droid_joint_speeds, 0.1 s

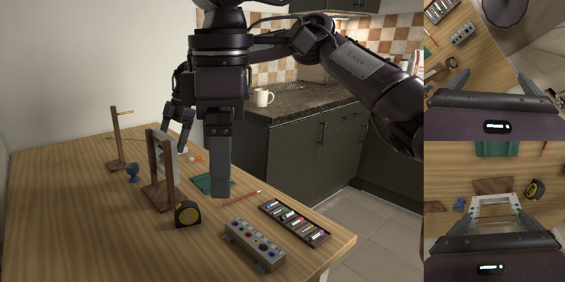R joints -41 134 13 63 -41 54 77, 602 -503 981, 29 23 -93, -63 78 0, 110. L joints 150 -11 -118 71 -77 68 164, 437 -84 1129, 0 0 -100, 0 100 0, 110. Torso joints 626. Camera 431 204 1275, 5 -92 -38, -100 -5 -2

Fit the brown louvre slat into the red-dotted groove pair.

[0.15, -0.10, -0.11, 0.10, -0.04, -0.02, -0.10, 0.00, 0.00, 0.00, 0.01, 0.00, 0.00, 0.00, 0.00, 0.00, 0.000]
